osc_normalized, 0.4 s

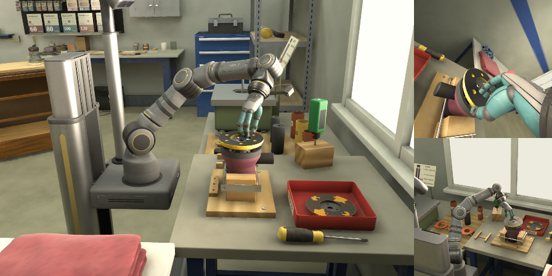R 443 -219 175, -9 -14 -99, -52 -84 16, 28, tips 13 19 104, 18 59 105, 3 61 105. Base. Camera 397 -1211 521, -7 94 -34, 100 7 -2

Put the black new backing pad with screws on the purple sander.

[-0.001, 0.002, -0.028, 0.000, 0.000, 0.000, 0.68, 0.000, 0.000, 0.000, 0.000, 0.000, 0.000, 0.000, 0.000, 0.000, 0.000, 0.000, 0.000]
